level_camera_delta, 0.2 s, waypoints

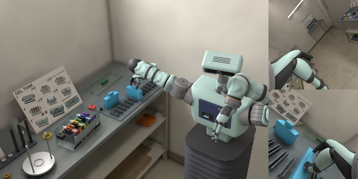R -56 1234 1976, -24 97 -8, -78 -14 61, 24, tips 13 13 105, 12 62 105, 5 37 62. L 300 851 998, 0 100 0, 62 0 78, 81, tips 13 10 103, 18 -89 104, 3 -90 105. Base. Camera 2203, -2 54 84, 100 4 0

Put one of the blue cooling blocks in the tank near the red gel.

R500475500500500500484t501517497i502483496m500500495 L500500499500500500500 B500501500
